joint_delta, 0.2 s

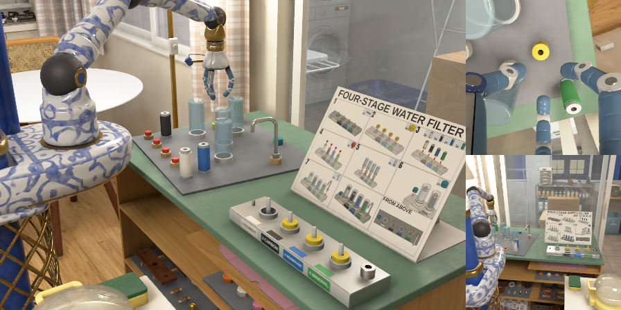R joints -35 53 -32 69 29 66 -36, 616 174 135, 0 1 -100, 79 61 0, 45, tips 0 -31 147, 27 15 147, -26 15 146. Torso joints 535. Base. Camera -335 -1366 659, 51 77 -38, 83 -55 -1

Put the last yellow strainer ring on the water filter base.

R504513507506504480495501t500499500i500500500m499500500
